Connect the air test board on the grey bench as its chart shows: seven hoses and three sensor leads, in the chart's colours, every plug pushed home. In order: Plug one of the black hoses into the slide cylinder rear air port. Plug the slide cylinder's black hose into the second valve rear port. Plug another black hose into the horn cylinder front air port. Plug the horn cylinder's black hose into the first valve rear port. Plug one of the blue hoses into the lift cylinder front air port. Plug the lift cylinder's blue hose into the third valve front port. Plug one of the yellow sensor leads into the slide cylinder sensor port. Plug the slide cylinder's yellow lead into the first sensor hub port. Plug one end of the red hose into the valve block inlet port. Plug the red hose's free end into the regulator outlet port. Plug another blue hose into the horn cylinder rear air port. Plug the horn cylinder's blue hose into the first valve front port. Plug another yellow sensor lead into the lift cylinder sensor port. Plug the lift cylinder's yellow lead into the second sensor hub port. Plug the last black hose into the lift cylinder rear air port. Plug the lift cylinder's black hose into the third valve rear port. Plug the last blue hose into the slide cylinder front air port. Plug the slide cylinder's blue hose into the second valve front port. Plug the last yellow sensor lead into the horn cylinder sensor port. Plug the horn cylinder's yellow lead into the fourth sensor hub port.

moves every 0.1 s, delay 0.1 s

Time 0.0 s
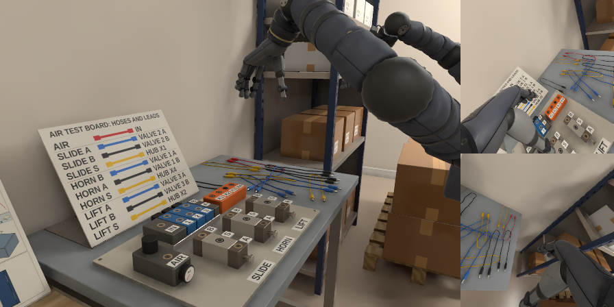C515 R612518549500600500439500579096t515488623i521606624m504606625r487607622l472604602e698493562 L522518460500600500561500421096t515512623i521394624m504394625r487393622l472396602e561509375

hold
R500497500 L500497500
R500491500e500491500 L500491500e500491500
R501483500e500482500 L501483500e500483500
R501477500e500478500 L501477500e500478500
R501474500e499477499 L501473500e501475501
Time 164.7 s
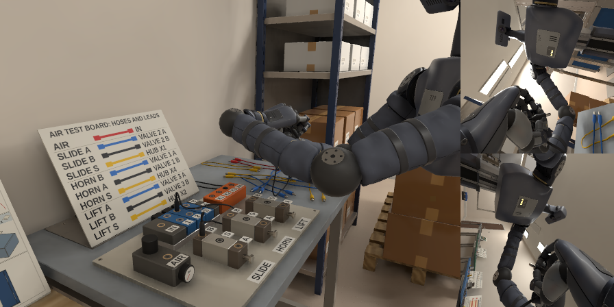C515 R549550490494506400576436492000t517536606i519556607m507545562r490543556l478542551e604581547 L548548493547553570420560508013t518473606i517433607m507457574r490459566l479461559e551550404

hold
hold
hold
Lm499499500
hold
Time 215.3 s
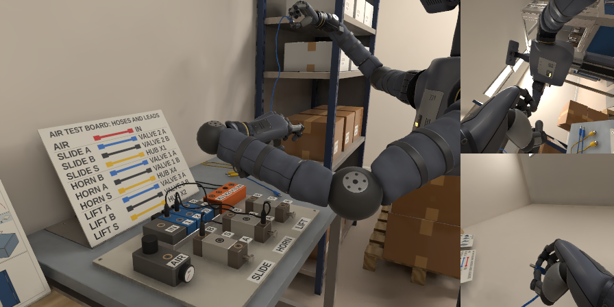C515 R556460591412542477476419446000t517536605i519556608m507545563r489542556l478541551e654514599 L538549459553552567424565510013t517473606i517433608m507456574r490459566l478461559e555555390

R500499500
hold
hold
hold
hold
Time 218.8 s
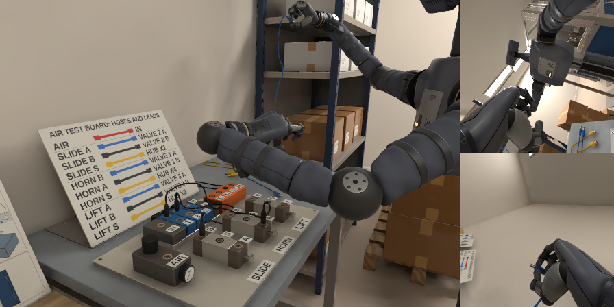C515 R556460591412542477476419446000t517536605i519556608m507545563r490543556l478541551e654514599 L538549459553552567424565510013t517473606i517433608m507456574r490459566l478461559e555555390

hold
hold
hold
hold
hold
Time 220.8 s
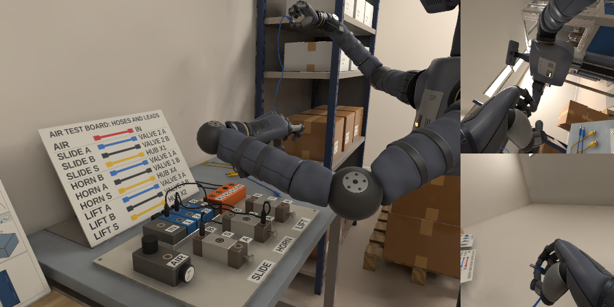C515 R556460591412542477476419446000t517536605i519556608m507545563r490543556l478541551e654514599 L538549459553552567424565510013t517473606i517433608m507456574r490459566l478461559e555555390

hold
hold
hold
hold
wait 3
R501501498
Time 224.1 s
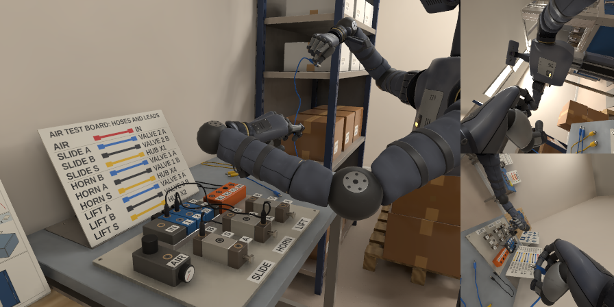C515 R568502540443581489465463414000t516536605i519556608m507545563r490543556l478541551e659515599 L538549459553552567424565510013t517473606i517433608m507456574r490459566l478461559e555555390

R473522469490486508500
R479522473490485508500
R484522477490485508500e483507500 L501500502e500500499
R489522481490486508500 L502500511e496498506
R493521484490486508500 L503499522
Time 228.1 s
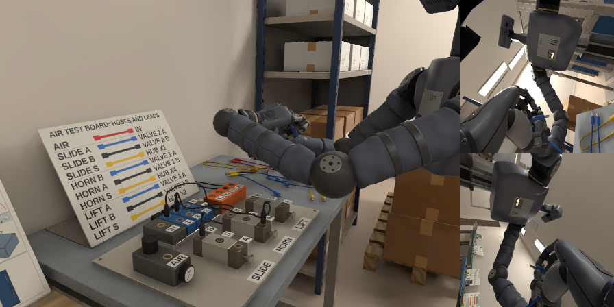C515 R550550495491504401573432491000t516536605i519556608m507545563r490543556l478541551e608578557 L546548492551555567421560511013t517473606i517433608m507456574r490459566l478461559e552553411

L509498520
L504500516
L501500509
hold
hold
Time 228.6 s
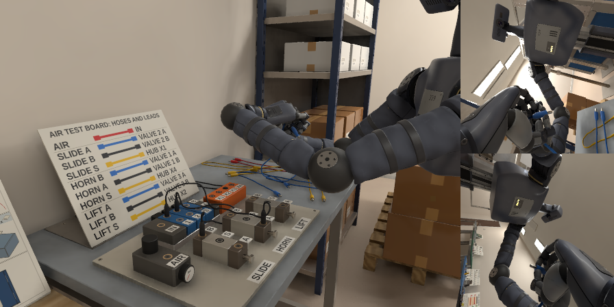C515 R550550495491504401573432491000t516536605i519556608m507545563r490543556l478541551e608578557 L549548500549556567419558511013t517473606i518433607m507456574r490459566l478461559e553553416

Lm499500500
hold
hold
Li499500501
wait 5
Lm501500500
hold
hold
Li500500499
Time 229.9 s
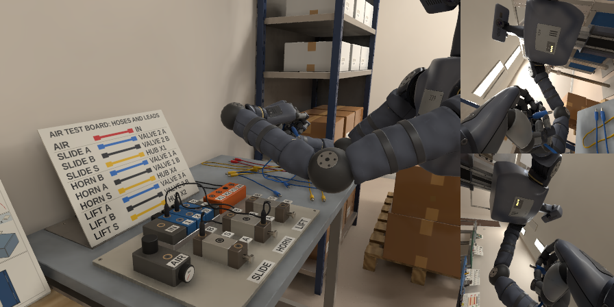C515 R550550495491504401573432491000t516536605i519556608m507545563r490543556l478541551e608578557 L549548500549556567419558511013t517473606i517433607m507457574r490459566l478461559e553553416

hold
hold
Lm499500500
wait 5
Lm500499501
hold
hold
hold
hold
Rt504519490
hold
Lm501500500
hold
Lm500501500
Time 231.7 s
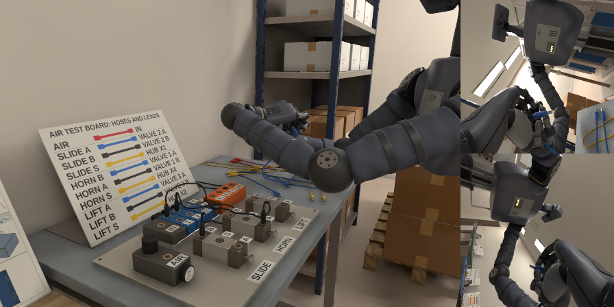C515 R550550495491504401573432491000t516536605i519555608m507545563r490543556l478541551e608578557 L549548500549556567419558511014t517473606i517433607m506456575r490459566l478461559e553553416

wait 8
Lt500495500i500504501
hold
Li500505500
Li501506500
Lt500498500i501506500
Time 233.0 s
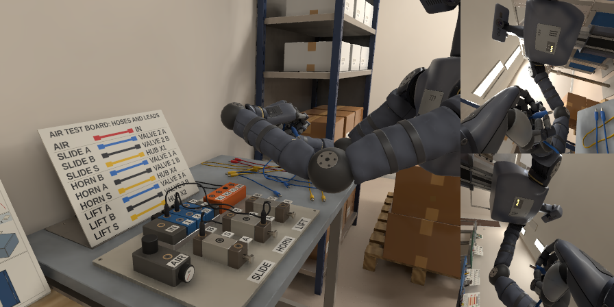C515 R550550495491504401573432491000t516536605i519555608m507545563r490543556l478541551e608578557 L549548500549556567419558511007t517469607i518437608m506457574r490459566l478461559e553553416

Li501505500
Lt500497500i501506500
Lt500502500i500506500
Lt500498498i500503498
Lt501488494i502511493m500500498r500500498l501500499
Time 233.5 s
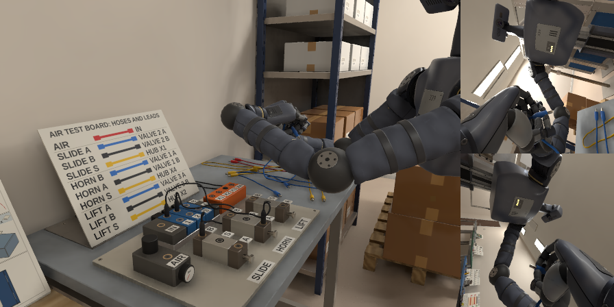C515 R550550495491504401573432491000t516536605i519555608m507545563r490543556l478541551e608578557 L549548500549556567419558511002t517468607i519444609m506457574r490459566l478461559e553553416

Lt502480489i504517487m500500497r500500497l501499497
Lt503478488i505519486m500500497
Rt503513494i503487491 Li505520486m500500497r500500497l501499497
Rt501502499i501497499 Li504519486m500500497r500500497l501500498
Rt500499500i500501500 Lt502483491i504516489m500500497l500500498
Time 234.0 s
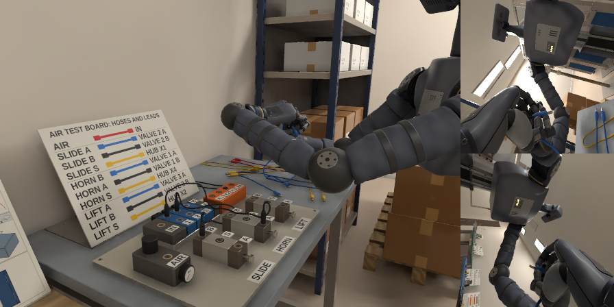C515 R550550495491504400573432491000t516535605i519555608m507545563r490543556l478541551e608578557 L549548500549556567419558511000t518466606i519445608m506457572r490459563l479460556e553553416

Rt500498500i500502500 Lt501487493i503513492m500500497r500500497l500500498
Rt500496501i500503499 Lt501490495i502511494m500500497l500500498
Rt500494500i499508499m500500502r500499501l500499501 Lm500500497r500499497l500499498
Rt501492501i499508499m500499506r500499502l500499504 Lt501489495m500500497r500499497l500499498
Rt501496500i499505500r500498506l500499503 Lt501489494i502512493m500500497
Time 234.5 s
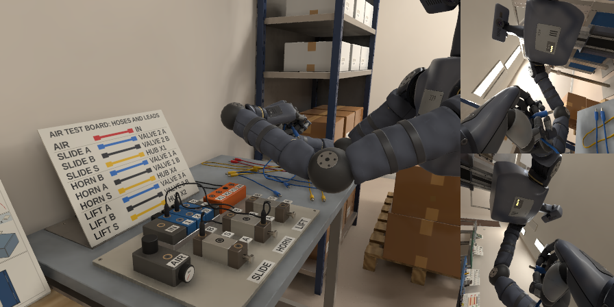C515 R550550495491504400573432491007t516531606i519560608m507545563r490543556l478541551e608578557 L549548500549556567419558510000t518466606i519445609m506456567r490459559l479460553e553553416

Rt501501500m500500506r500499504l501499506 Lt501488494m500500497r500499498l500499499
Rm500500506r501497504 Li502513492m500499498l500499499
R500500504t500499500i499503500r500498503l501499504 L501501500t502485492i500514491r500499499
R500500514t500498500r500499503 Li500515490m500499499r500499499
R499501523
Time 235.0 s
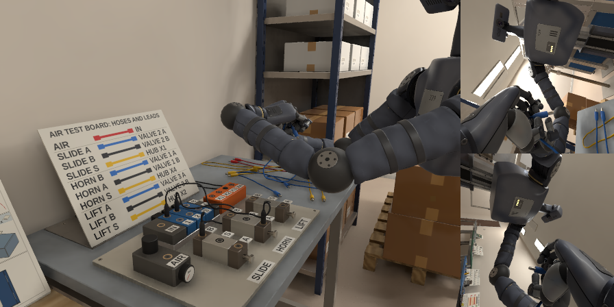C515 R550550496491504401573432491011t517528606i517566608m507544573r490539562l478539558e608578558 L549548500549556567419558511000t517466607i519445609m506456563r490458556l478458551e553553416

R497504524
R496505519r500501502
R498503509
hold
hold
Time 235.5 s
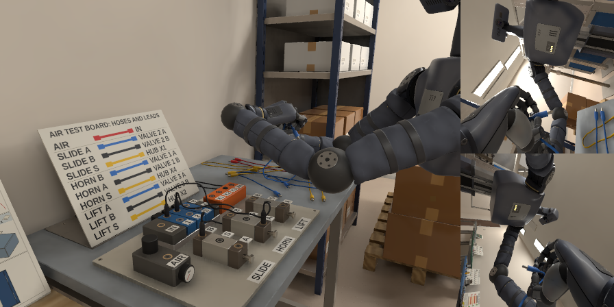C515 R549552506491504401573432491014t517526606i517568608m507544574r490540565l479539559e609576560 L549548500549556567419558511001t517466607i519445609m506455562r490457556l478458551e553553416

hold
R501501503503504497500
R502502505505507493500
R504502507507509490500e522504513
R505503509508511489500e526505513
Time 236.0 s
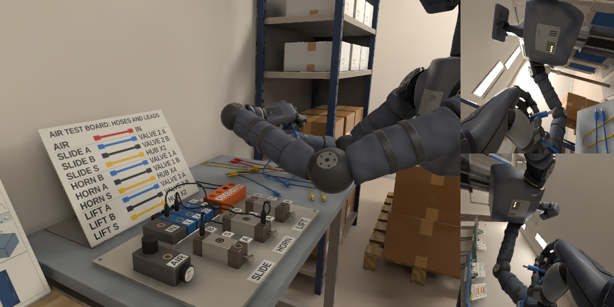C515 R549552507484510402567428482014t517526606i517568608m507544574r490540566l479539559e612576563 L549548500549556567419558511001t517466607i519445609m506455562r490457556l478458551e553553416

R505503509509512488500e527507509
R504503508508512488500e526504509
R504503508508512489500e525498514
R504503509509511489500
R504503508508511488500
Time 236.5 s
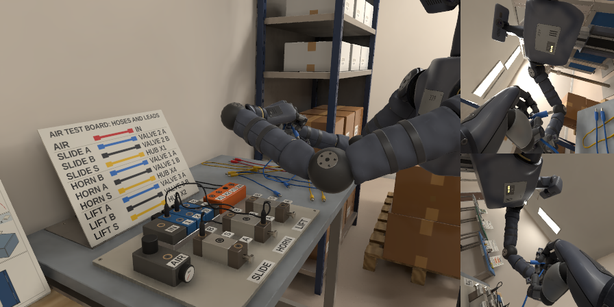C515 R551555512468532411542420457014t517526606i517568608m507544574r490540566l479539559e626578569 L549548500549556567419558511001t517466607i519445609m506455562r490457556l478458551e553553416

R504503508508512488500
R504503508508512488500
R504503508509511488500
R503503507509511489500
R503502507508512489500
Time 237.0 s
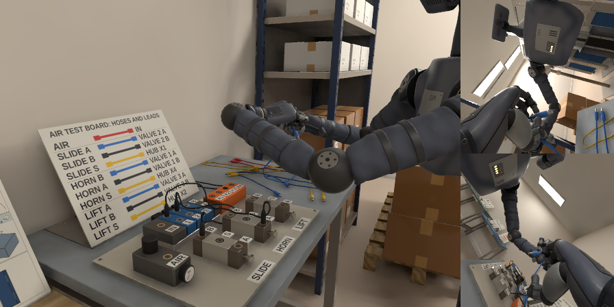C515 R553558517460554426512423437014t517526606i517568608m507544574r490540566l479539559e639571580 L550548500549556567419558511001t517466607i519445609m506455562r490457556l478458551e553553416

R503503507508512488500e518474520
R503503508509511488500
R503503508509511488500
R503503507508512489500
R503504507508512489500
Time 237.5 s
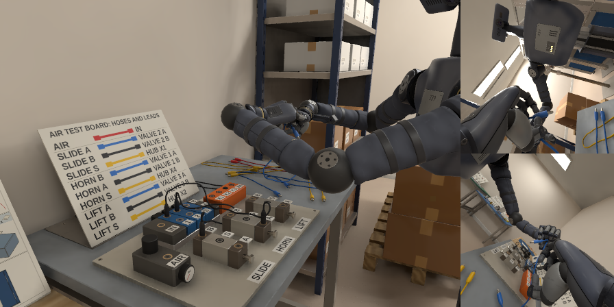C515 R554560522460574446480435427014t517526606i517568608m507544574r490540566l479539559e648557590 L550548500549556567419558511001t517466607i519445609m506455562r490457556l478458551e553553416

R502503507509511488500
R502503507509511488500
R501503507509512489500
R502504507509512489500
R502503507508511488500
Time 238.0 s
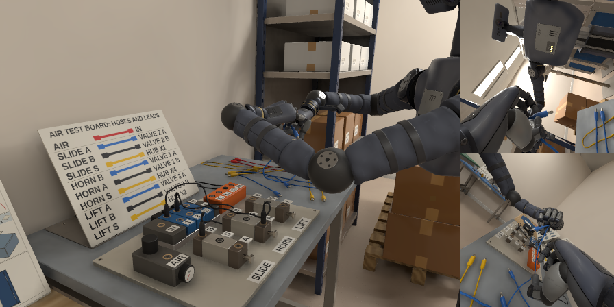C515 R555563527469589468451456425014t517526606i517568608m507544574r490540566l479539559e651540596 L549548500549556567419558511001t517466607i519445609m506455562r490457556l478458551e553553416

R502504507508511488500
R501504507509512488500
R501504508509513488500
R502504509508513489500
R503506511507514490500
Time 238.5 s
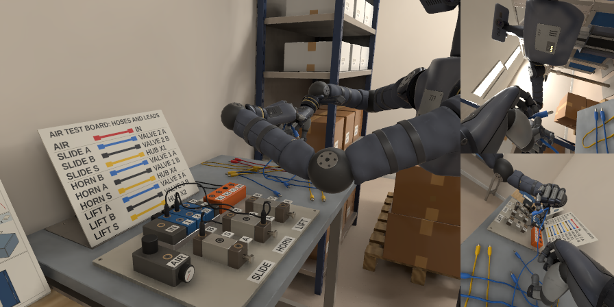C515 R557566532485598488427481434014t517526606i517568608m507544574r490540566l479539559e647537597 L549548500549556567419558511001t517466607i519445609m506455562r490457556l478458551e553553416

R503507512506515491500
R504508513504516492500
R504509515503517494500
R505510518503517496500
R506510519502518497500
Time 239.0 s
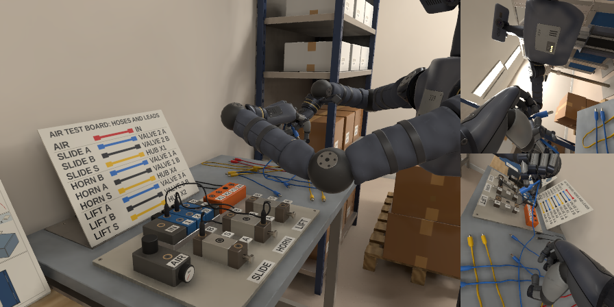C515 R559570540498600499409498459014t517526606i517568608m507544574r490540566l479539559e646536597 L549548500549556567419558511001t517466607i519445609m506455562r490457556l478458551e553553416

R506510519501519499500
R506510519500519500500
R506511519500518500500
R506511520500518500500
R506511520500518500500
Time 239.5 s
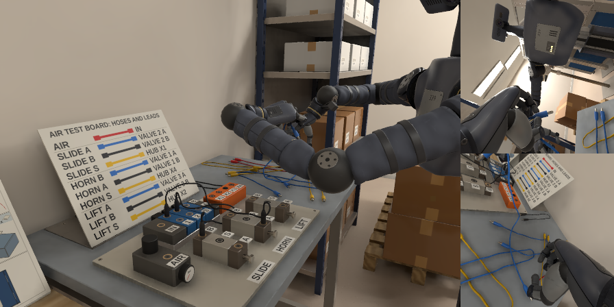C515 R563576551500600500400500493014t517526606i517568608m507544574r490540566l479539559e653529598 L550548500549556567419558511001t517466607i519445609m506455562r490457556l478458551e553553416

R506510519500519500500
R506510519501519500500
R506512519501518500500
R505518518500517500500
R505525515500514500500
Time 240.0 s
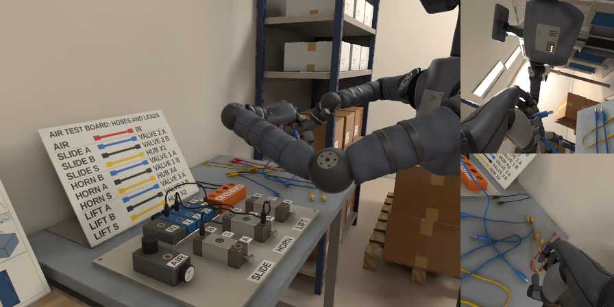C515 R566583562500600500404500529014t517526606i517568608m507544574r490540566l479539559e658524599 L550548500549556567419558511001t517466607i519445609m506455562r490457556l478458551e553553416

R503529509500508500500
R501528503500503500500
R500518500
hold
hold
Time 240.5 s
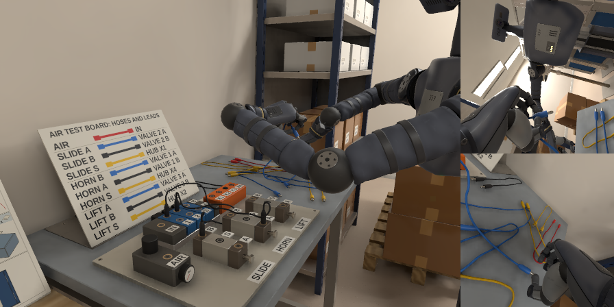C515 R567595566500600500408500539014t517526606i517568608m507544574r490540566l479539559e657528598 L549548500549556567419558511001t517466607i519445609m506455562r490457556l478458551e553553416

hold
hold
R501508496500499499500
R503516492501498499500
R502519494
R501517498
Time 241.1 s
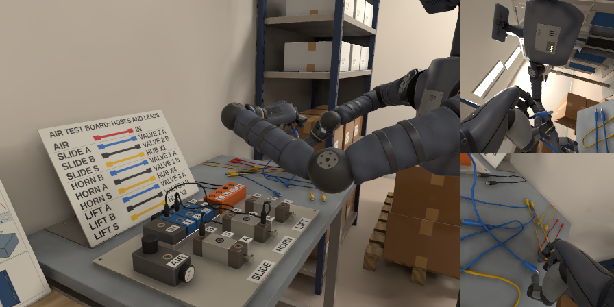C515 R568600563501600501407500537014t517526606i517568608m507544574r490540566l479539559e657531598 L549548500549556567419558511001t517466607i519445609m506455562r490457556l478458551e553553416

R500510500
hold
hold
Rt500504500i500496500
Rt500505500i501495500
Ri501495500
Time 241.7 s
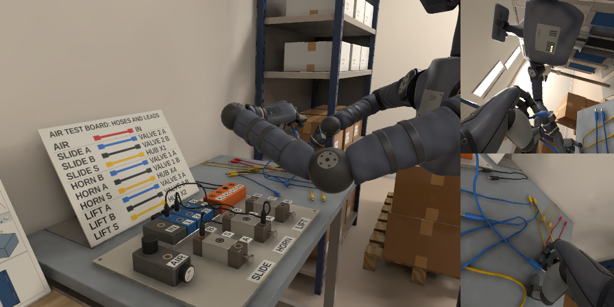C515 R568603563500600501407500537014t517527606i517567608m507544574r490540566l479539559e656534597 L550548500549556567419558511001t517466607i519445609m506455562r490457556l478458551e553553416

Ri501495500
Ri500495500
Rt500501500i500495500
Rt500502500i500495500
Rt500503500i501495500
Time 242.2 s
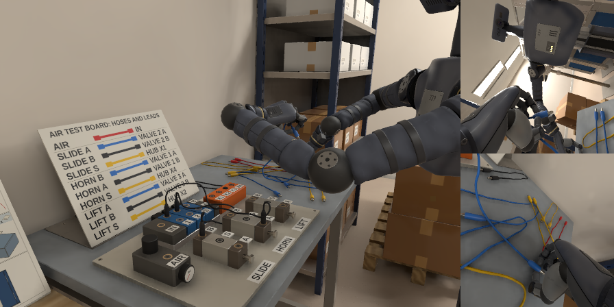C515 R568603563501600501407500537005t517532606i518559608m507544574r490540566l479539559e656534597 L550548500549556567419558511001t517466607i519445609m506455562r490457556l478458551e553553416

Rt500504500i500499500
Rt501506497i501493496m500500499r500500499l500500499
R500501500t502514492i503486491m500500497r500500497l500500498
R500501500t503520487i505481486l501500497
R501498500499500500500i504482487m500500497r500500497l501501497 L500500499500499500500
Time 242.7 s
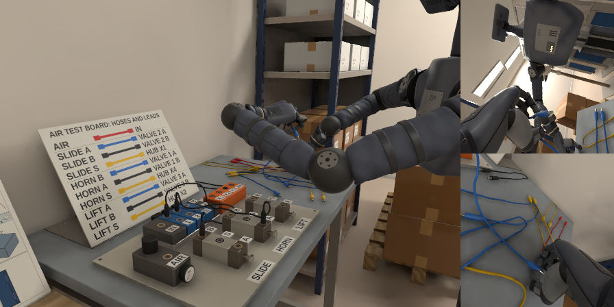C515 R568604563500600501407500537000t518535606i519556608m507544573r490540565l478539558e656534597 L550548500549556567419558511001t517466607i519445609m506455562r490457556l478458551e553553416

R501485500497499501500t502520489i504481487m500500497r500500497 L499501495499495502500
R500471500494498503500m500500497l501501498 L497502491498490503500e500505474
R498462498491496504500i504480486m500500497r500500497l500500498 L496503487497485504500
R495459495489495505500 L495505486497483505500t502484491
R491463490487495506500m500500497r500501497l500500498 L495505486497482505500t502483490i503516489
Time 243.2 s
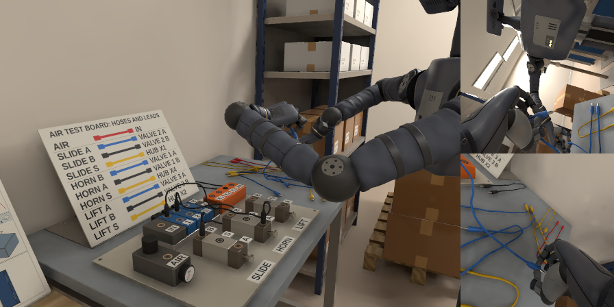C515 R567593563497600492406500534000t517536605i519556608m507544568r490540560l479540555e659523598 L548549497536560571416554497001t517466607i519445609m506455562r490457556l478458551e553555406

R488470486485494506500 L495505487496482505500
R485475483484493507500m500500497r500501498l500501498 L495505487496482505500
R483478482484494507500 L495505487497482505500t502487493i502513492
R483479481484494507500 L495505487497483505500t502489494i502511493e510499466
R483479481484493507500m500501499r499501499l500501499 L496505487497483505500
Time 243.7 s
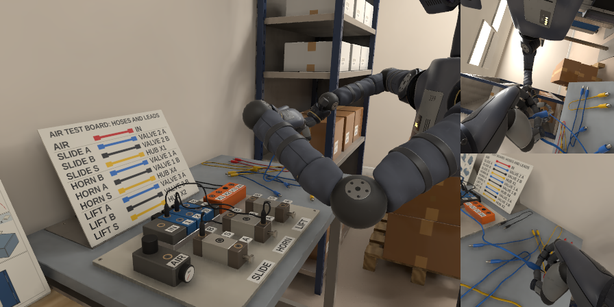C515 R560576554488593464403496523000t517536605i519556608m507544564r490541557l478541552e662515598 L544552490504567574418544464001t517466607i519445609m506455562r490457556l478458551e558559387

R483479481484494507500 L496505488497482506500
R483479481484494507500 L495505488497482506500
R483479481484494507500t504518489r500502499 L495505488497482505500
R483480481484494507500 L495505488496482505500
R483480480484493507500 L495506488496483505500t502488494i503512493
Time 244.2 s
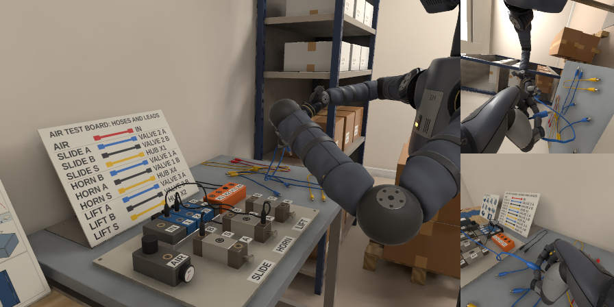C515 R550564542482576437402488514000t517536605i519556608m507545563r490542556l478542551e657525599 L540555483472571565431533435001t517466607i519445609m506455562r490457556l478458551e563557371

R483480480484493507500 L495506489497483505500i503513492
R482480480484494507500 L495506489497482505500t502487493
R482480480485494506500e478533492 L495506489496482505500
R483480480485494506500e476533489 L495506489496482505500t502485492i503514491
R482480480484494507500e475536485 L495506489496482506500
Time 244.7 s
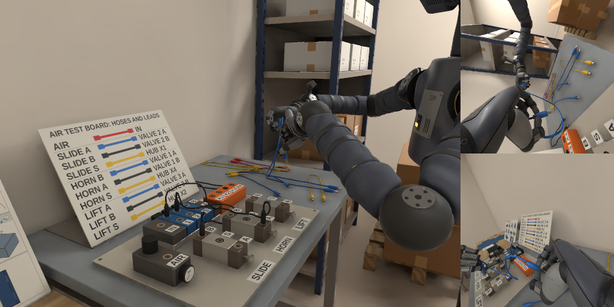C515 R540552531483551416403478506000t517536606i519556608m507545563r490543556l478542551e647542596 L536559476446571546455522414001t517466607i519445609m506455562r490457556l478458551e567554361

R482481480484494507500 L494505489497482506500t502484491i503515490
R482481480484494507500 L494505489497482505500t503482490i504517488
R482480479484494507500 L493506490496482505500t502482490
R482480479485494507500 L493506490496482506500t503480488i504519486
R482481479485494507500 L493506489496482506500t503478487i505520485
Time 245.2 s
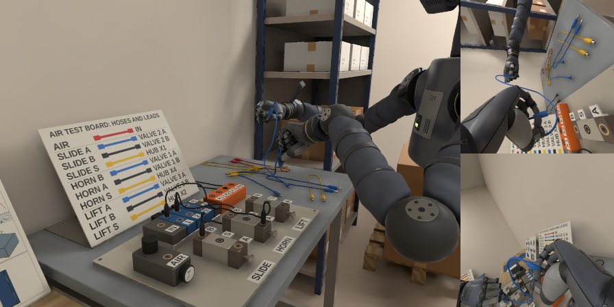C515 R531539519490521403406467502000t517536606i519556608m507545563r490543556l478542551e631562585 L532562469428567520485513402000t517466607i519445609m506455562r490457556l478458551e570559362

R483481479485494506500 L494506489496482506500t503478486i505521484
R485484482487495505500 L495508489496482505500
R488487486489496505500 L496511489497483505500
R494493492 L503520489497488504500
R499497497 L510529489498492503500
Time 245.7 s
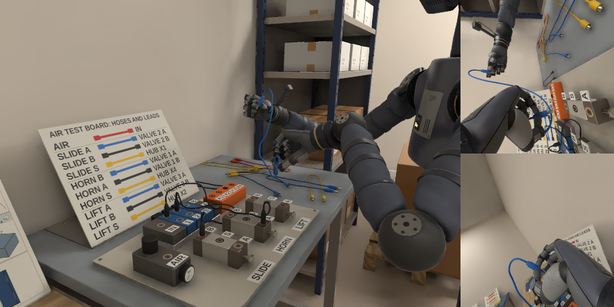C515 R522529509500495400410457502000t517536606i519556608m507545563r490543556l478542551e616574568 L528566462420559490517507402000t517465607i519445609m506455562r490457556l478458551e572567370

R501499500500500500500 L513530490t503479487i505520485
L512525493t502484491i504516489m500499499r499499499
L507514496t502488493i503513492
Lt501489494i502512493
L500501500m500500501
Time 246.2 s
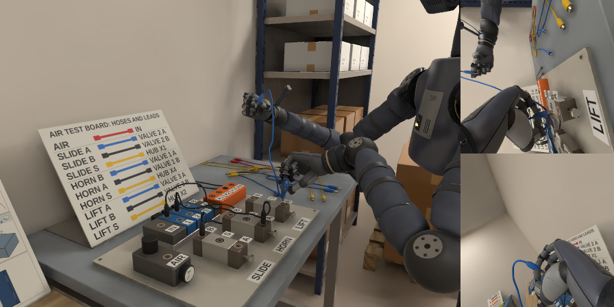C515 R522528508500494400410456502000t517536606i519556608m507545563r490543556l478542551e615574567 L533579457419557483524506403001t517465607i518445609m506454562r490457555l478458551e581574365

Li502512493r500500501
hold
hold
Ri505480484
hold
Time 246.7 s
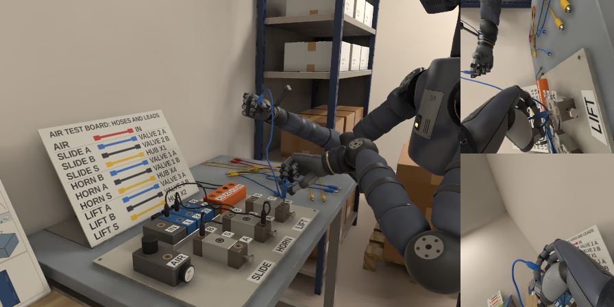C515 R522528508500494400410456502000t517536606i519556608m507545563r490543556l478542551e615574567 L533579457419557483524506403001t517466607i518445609m506454563r490457556l478458551e581574365

hold
hold
L500500500500500502500
L501501500500500503500t502487493i503513492
L501502500500500503500
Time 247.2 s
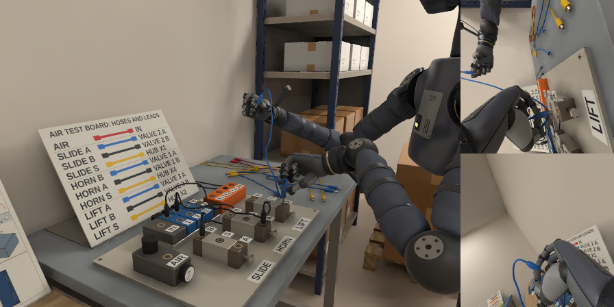C515 R522528508500494400410456502000t518536606i519556608m507545563r490543556l478542551e615574567 L533579457419556483524506403001t517466607i519445609m506454563r490457556l478458551e581574365

L501501500500500504500t502486493
L501501500500500504500i503514491
L501502500501500504500t502486492
L501503500501500504500t502485492
L501503500500500503500
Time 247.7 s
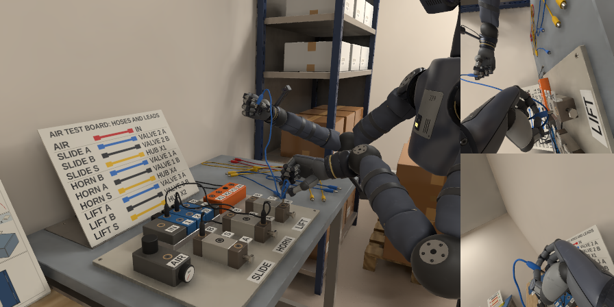C515 R522528508500494400410456502000t518536606i519556608m507545563r490543556l478542551e615574567 L533580457415550484524508403001t517466607i519445609m506454563r490457556l478458551e584575364

L500505500
L500507499
L500505499
hold
hold
